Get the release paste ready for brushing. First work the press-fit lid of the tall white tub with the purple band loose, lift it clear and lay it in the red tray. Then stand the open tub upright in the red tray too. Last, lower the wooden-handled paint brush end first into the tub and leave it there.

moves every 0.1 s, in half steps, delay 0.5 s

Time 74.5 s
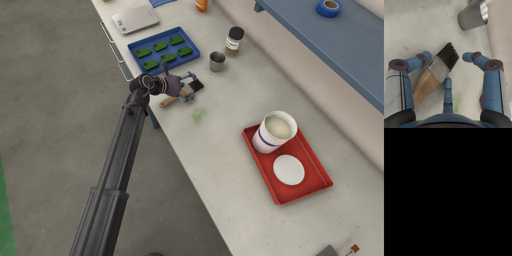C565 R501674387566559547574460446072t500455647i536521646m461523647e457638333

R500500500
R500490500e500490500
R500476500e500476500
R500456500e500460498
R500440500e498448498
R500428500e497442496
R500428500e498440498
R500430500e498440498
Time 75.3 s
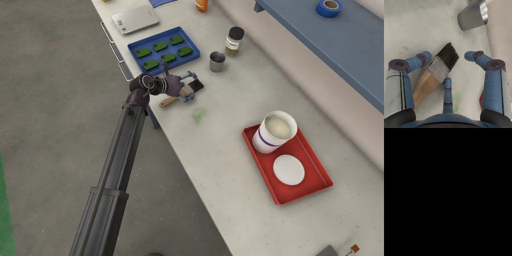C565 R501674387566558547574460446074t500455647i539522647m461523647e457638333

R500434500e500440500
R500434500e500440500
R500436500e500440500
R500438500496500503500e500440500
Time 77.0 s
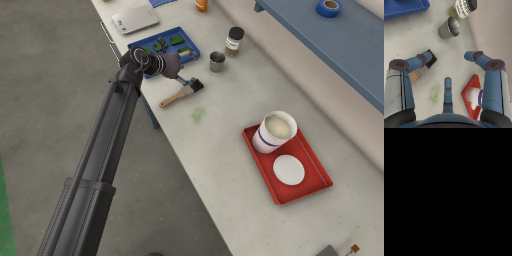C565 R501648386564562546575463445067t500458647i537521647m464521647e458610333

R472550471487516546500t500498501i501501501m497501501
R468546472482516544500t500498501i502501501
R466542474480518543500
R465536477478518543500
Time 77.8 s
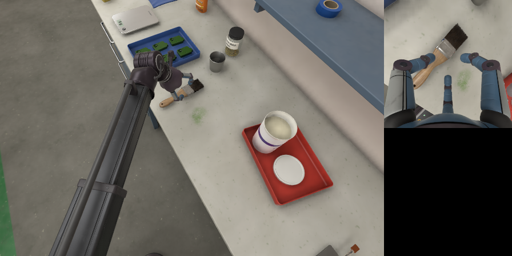C565 R493665376534589532577493437058t500463647i532518647m468518646e467610332

R475510489478514525500
R480506492482512520500
R482502493485510515500
R489500496490506510500
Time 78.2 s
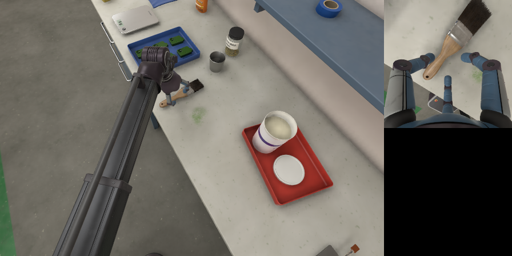C565 R487670372516597516571500429059t500462647i533519647m467519647e471610337

hold
hold
hold
R498502500
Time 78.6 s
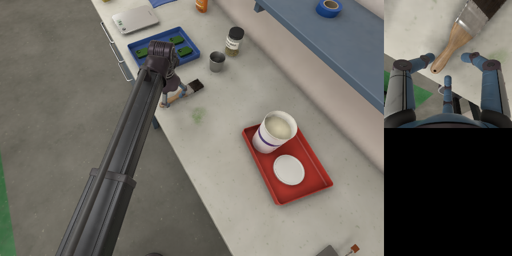C565 R482672370502600503564501423059t500462647i533519647m467519647e475610344

R498512500e500512502
R498526500e500526502
R500540500e500542502
R500546500e500546502
R500536500e500536502
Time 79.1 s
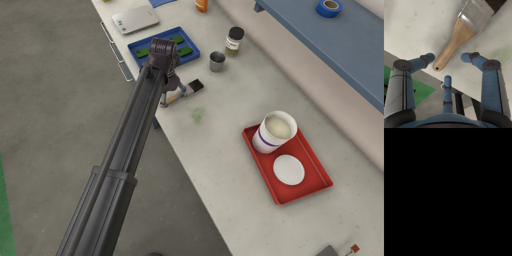C565 R481671370500600500563500423059t500462647i533519647m467519647e476610345

hold
hold
Ri500501500
hold
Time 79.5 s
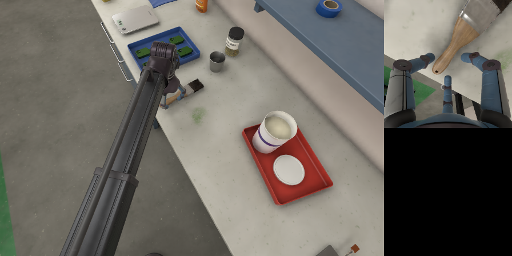C565 R481676370500600500563500423059t500462647i533519647m467519647e476613345

Rm499501501
hold
Rt500503500i498500501m502500501
Rt500505500i496499501m504498501
Rm504498500
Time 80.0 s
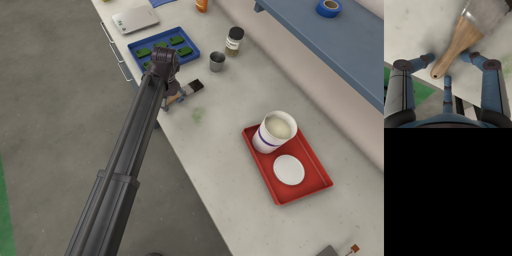C565 R481679369500600500563500423059t500462647i533518646m468518646e476618345

Rt500505500i495498500m505498500
Rt500505500i494498500m505498500
Rt500505500
Rt500505500m505498500
Rt500505500i495498500
Rt500505500i495498500
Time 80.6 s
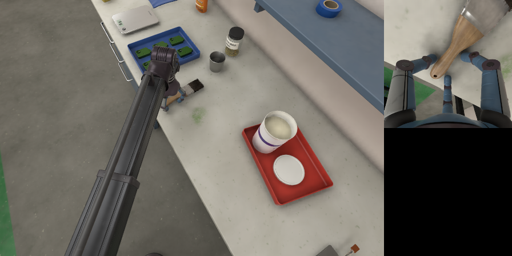C565 R481679369500600500563500423055t500467647i533517647m468517647e476618345

Rt500505500i495498500m504498500
Rt500506500i495497500m504497500
Rt500501500i495497500m500499500
Ri495497500
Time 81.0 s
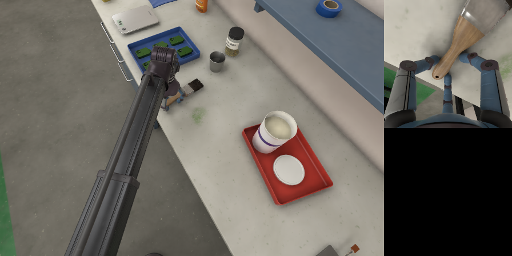C565 R481679369500600500563500423048t500472647i530517647m471517647e476618345

Rt500504498i497498499m503497499
Rt500509497i492496497m509494497
Rt500513495i487493495m514492495
Rt500513495i487492495m515491495
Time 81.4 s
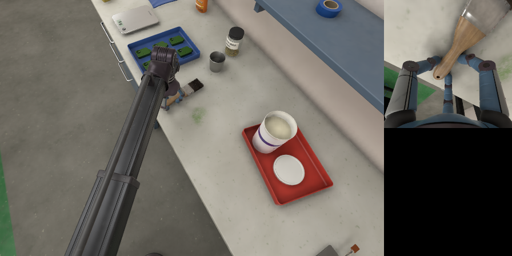C565 R481679369500600501563501423042t500474647i525514647m472517647e476618345

Ri491492496m511491496
Rt500512496i494492496m508491496
Ri495491497m507490497
hold
hold
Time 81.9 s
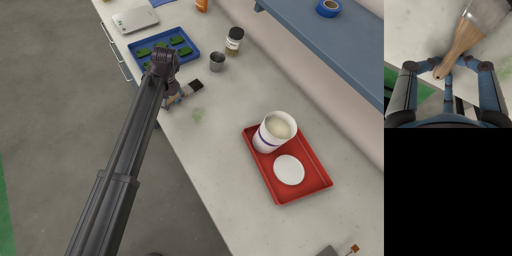C565 R481679370500600501563501423035t500476646i520514645m477516645e476618345

R502498500m506489497
R502486500e501484504
R502466502i495491496m505489496e501468504
R500444500e499450504
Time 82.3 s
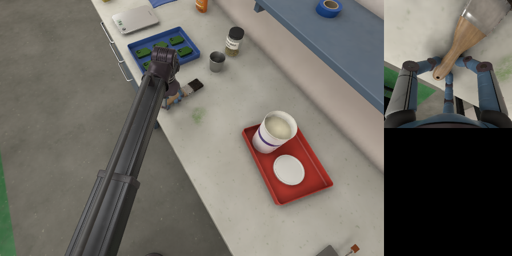C565 R481679370500600501563501423033t500476646i519513645m478516645e476618345

R500430500i496491497e498442502
R500424500e498440502
R500426500e500440502
R500432500i497491497m504490497e500440502
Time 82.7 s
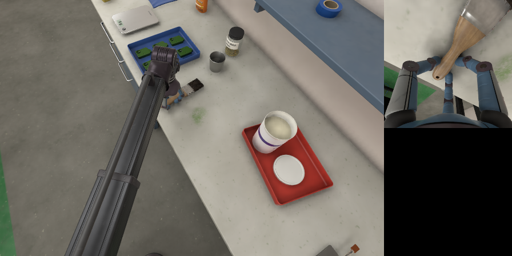C565 R481678370500600500563501423033t500475647i519513645m478515646e476617345

R500448500e500448500
hold
hold
Rt500515494i498491497m503489497
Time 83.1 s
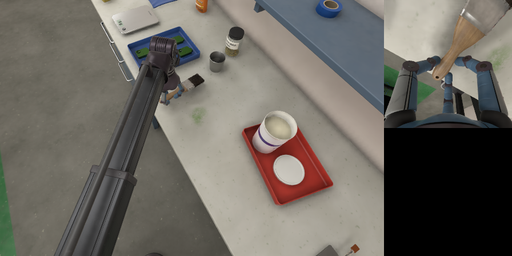C565 R481667370500600500563500423033t500475647i520512645m478514645e476606345

hold
hold
R509498494497494495500
R520498488494486489500
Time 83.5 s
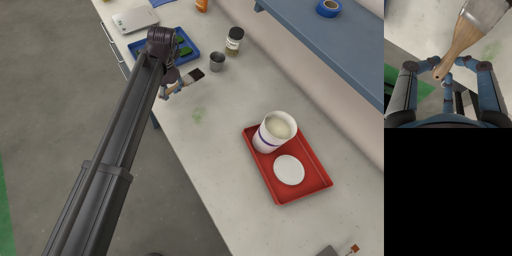C565 R481661370500600500563500423033t500475647i520512645m478514645e476599345

R533496481490478480500
R542496475487472476500
R547492472482468473500
R551488469480466471500
R553484471478464472500
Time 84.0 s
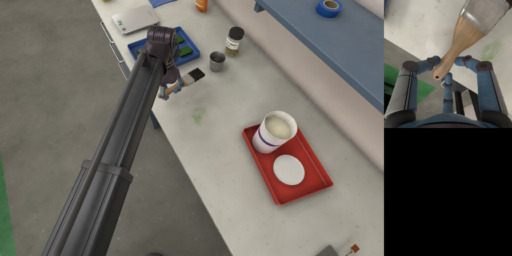C565 R481661369500600500564500423034t500475647i520512645m478514645e476599345

R555480471478464472500
R553478469478464472500i499491498m503490498
R553474469476464472500
R551472469476466472500
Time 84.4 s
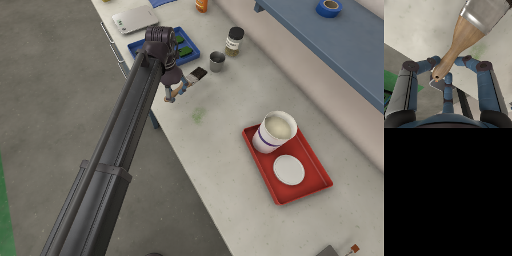C565 R489660365514599493574485435034t500475647i520512645m478514645e475599345

R551468471474466473500
R551464471472466473500
R551462471472466473500
R551460471472468473500
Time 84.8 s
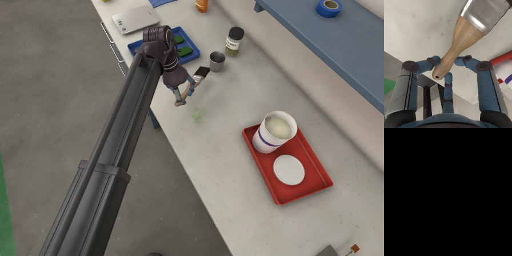C565 R497658361530595487581468451034t500475647i520512645m478514645e474599345

R549458472473468475500
R550454474471468475500
R550452474469468476500
R550450474468470474500
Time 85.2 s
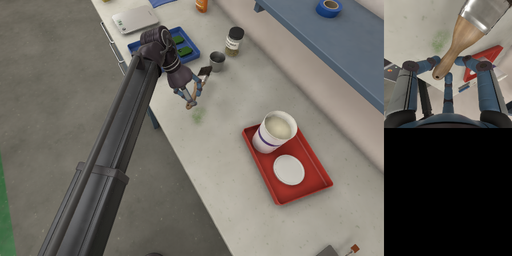C565 R506653356547587482582450473034t500475647i520511645m478514645e472599343

R547448472468470474500
R545446472468472474500
R546444474468472474500
R546442474466474474500
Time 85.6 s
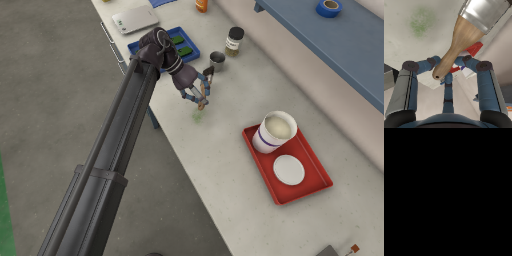C565 R516645351564574479576435500034t500475647i520511645m478514645e472599339

R546440476466474474500
R546438476464474473500
R544436477464476473500
R544436475464478473500
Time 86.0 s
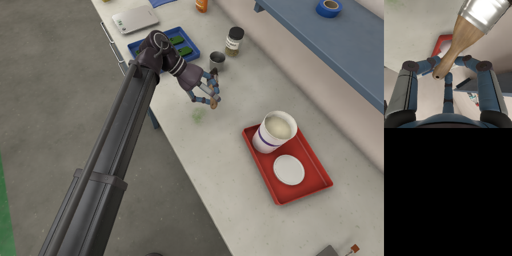C565 R524636347577560478564427524034t500475647i520511645m478514645e472600335

R544436475464478473500
R544436475462480473500
R546436474462480473500
R546436474460482475500
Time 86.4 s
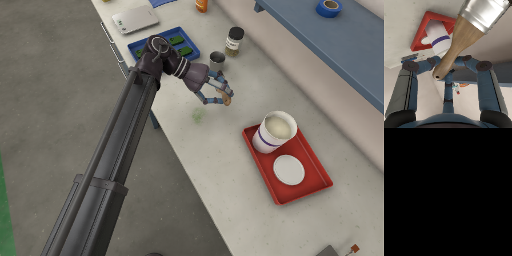C565 R531628343587546480550425544034t500475647i521511645m478514645e473600331

R548440474460484475500
R548442474459484478500
R550444474457486478500
R553450471455488480500
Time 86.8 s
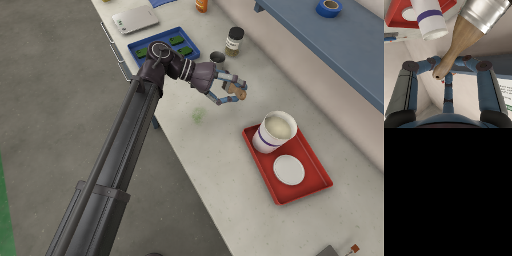C565 R538617340594529484532431564034t500475647i521511645m478514645e475600325

R555454469454490483500
R555460469454490485500
R555466469454492487500
R553472469455492491500
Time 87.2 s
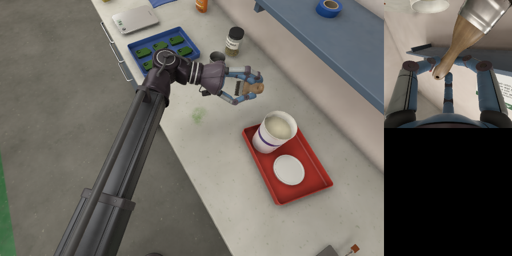C565 R547606335599511489515446583034t500475647i521511645m478514645e481600317

R549480472458494492500
R545486472462494495500
R538492478469496496500
R533496481475496497500
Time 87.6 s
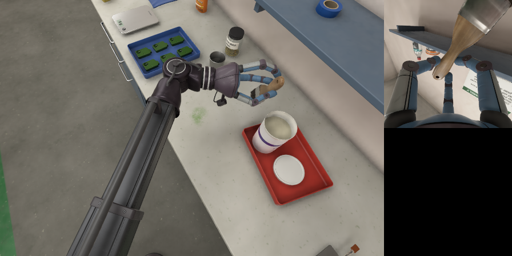C565 R555599331600500494506465593034t500475647i520511645m478514645e486600311

R525496485479498498500
R516498489
R509500494492500500500
R504500497
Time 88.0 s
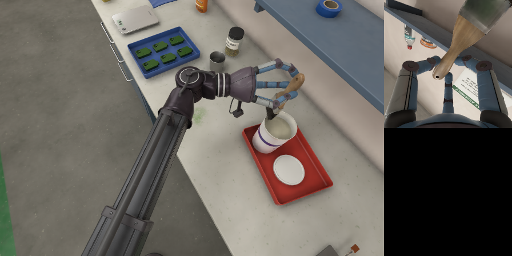C565 R564596327600494498501488599034t500475647i520511645m478514645e494599304

hold
hold
R500500500
R500510500e500510500
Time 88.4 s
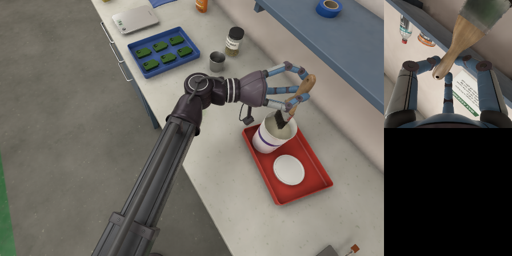C565 R568595324600492501499501600034t500475647i520511645m478514645e498600300

R500526500e500526500
R500544500t500516493i498493498m502489497e500544500
R500552500e500552500
R500548500e500548500
R500532500
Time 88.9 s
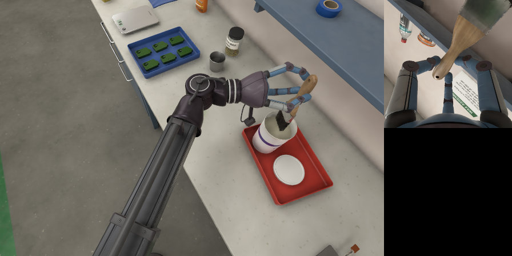C565 R569595324600492501499502600034t500475647i520511645m478514645e498600300

hold
hold
hold
R490500500500500500500
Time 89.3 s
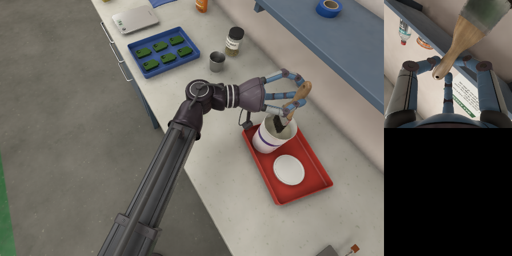C565 R569602324600492501499502600034t500475647i520512645m478514645e498607300

R480502500502502502500
R472504502
R470504502502504502500
R472504502
R474506501500504502500
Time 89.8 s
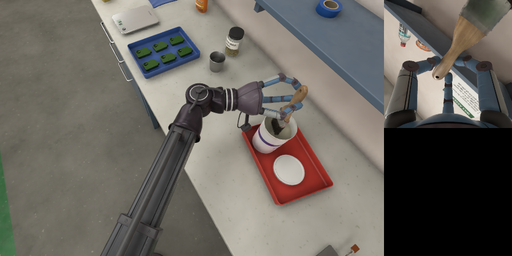C565 R569604324600493501499502600034t500475647i520512645m478514645e498609300

R484510501501502504500
R496514501499502506500
R502512502499500506500
hold
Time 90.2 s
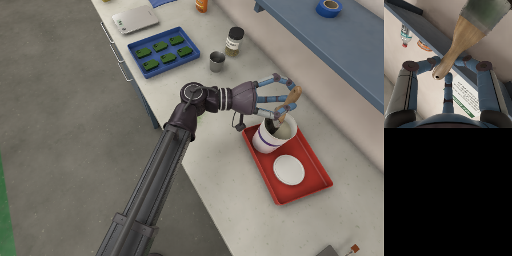C565 R564605324600494499501501600034t500475647i520512645m478514645e494609301

hold
hold
Rt500508497i499496499m502495499
R500504500t500501500i501500500m501500500
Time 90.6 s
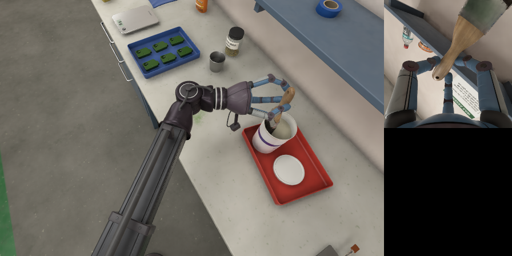C565 R563607324600496498502502600034t500475647i520512645m478514645e492609302

Rt500499500m499500500
Rt500499500i502501500m498501500
Rt500498500i503501500
Rt500498499i503501500m498501500
Rt500490499i508504500m491504500
Rt500488500i511506501m488505501
Rt500490500i510505501m490504501
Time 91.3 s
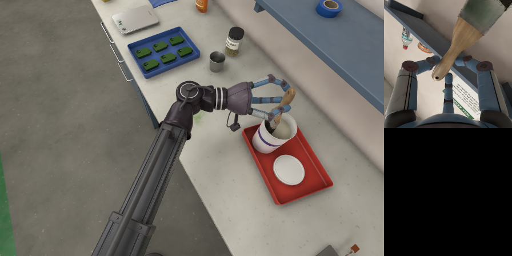C565 R562607324600497498502502600037t500473647i520513645m477516645e492609302

Rt500496500m496502501
Rm500500501
Ri502501500m501499500
hold
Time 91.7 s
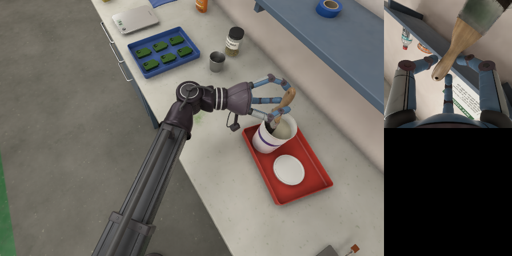C565 R563607324600497498502502600048t500467647i526515645m471518646e492609302

hold
hold
hold
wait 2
R480500500
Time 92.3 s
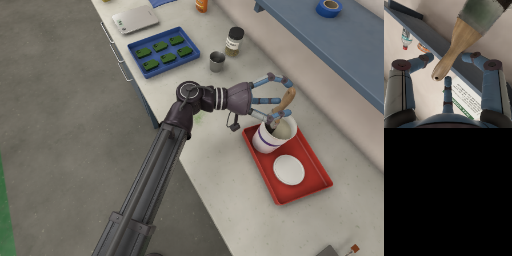C565 R563607324600497498502502600063t500460647i535520646m466520647e492609302

R455500501
R427500502
R411500504
R409500502
R413500501
R425500501
R437500502
R460500502
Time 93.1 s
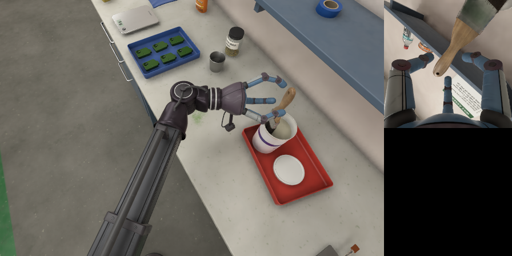C565 R557607324600497498502502600063t500460647i535520646m466520647e488609301

hold
hold
hold
hold
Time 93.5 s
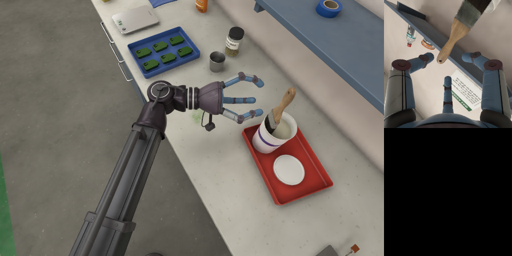C565 R543607324600497499502502600063t500460647i535520646m466520647e475609301

hold
hold
hold
hold
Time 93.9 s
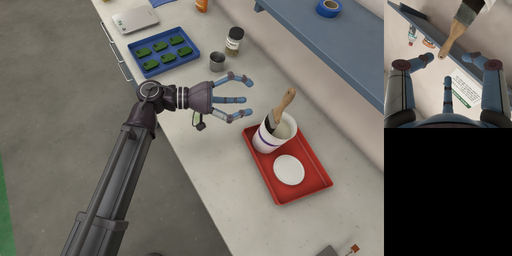C565 R538607324600497498502502600063t500460647i535520646m466520647e471609301

hold
hold
hold
hold
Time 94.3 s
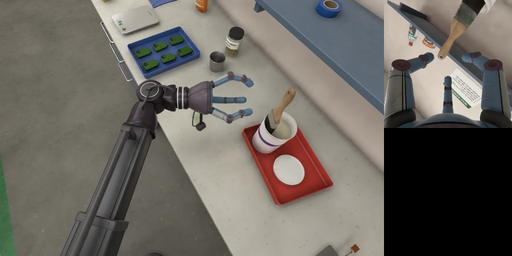C565 R538607324600497498502502600063t500460647i535520646m466520647e471609301

hold
hold
hold
hold
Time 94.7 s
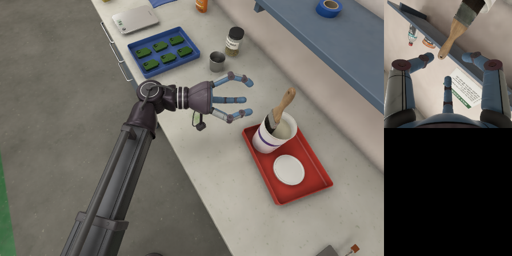C565 R538607324600497498502502600063t500460647i535520646m466520647e471609301

done
